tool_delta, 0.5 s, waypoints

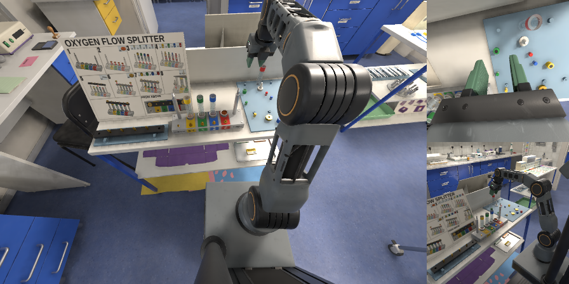R 170 328 585, -4 95 32, 99 0 11, 38. Base. Camera 495, 0 86 52, 100 0 0

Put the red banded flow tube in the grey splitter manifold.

R542572548500492500500 B500500500
